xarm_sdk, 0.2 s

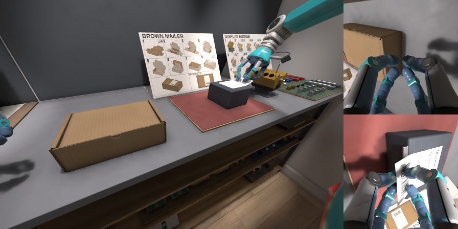R 401 -607 95, 11 54 -83, 80 45 40, 19, tips 0 -11 123, 17 0 123, 0 22 123, -12 0 123. L 447 97 102, -11 -56 -82, -57 72 -41, 12, tips 0 13 123, 13 0 123, 0 -12 123, -13 0 123. Base. Head -35 31. Camera 150 -52 246, 69 -49 -52, -58 -81 0
right.set_servo_cartesian([401.1, -606.7, 95.1, 154.3, -22.6, 130.1])
right.set_gripper_position(127)
right.move_thumb(0.0, -10.6, 123.1)
right.move_index(17.4, 0.0, 123.3)
right.move_middle(0.0, 21.6, 123.4)
right.move_ring(-11.9, 0.0, 123.4)
left.set_servo_cartesian([447.2, 97.0, 102.0, -153.6, -23.2, -152.7])
left.set_gripper_position(80)
left.move_thumb(0.0, 12.8, 123.3)
left.move_index(12.9, 0.0, 123.3)
left.move_middle(0.0, -12.4, 122.8)
left.move_ring(-12.9, 0.0, 123.2)
base.move(0.0, 0.0, 0.0)
head.move(-35.5, 31.5)

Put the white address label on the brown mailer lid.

right.set_servo_cartesian([400.5, -607.0, 96.7, 154.3, -22.7, 130.2])
right.set_gripper_position(97)
right.move_thumb(0.0, -5.6, 123.1)
right.move_index(17.6, 0.0, 123.3)
right.move_middle(0.0, 21.8, 123.4)
right.move_ring(-6.9, 0.0, 123.4)
left.set_servo_cartesian([447.3, 97.1, 101.9, -153.6, -23.2, -152.7])
left.move_thumb(0.0, 12.8, 123.0)
left.move_index(13.1, 0.0, 122.8)
left.move_middle(0.0, -13.0, 123.0)
left.move_ring(-12.5, 0.0, 123.1)
head.move(-35.3, 31.5)
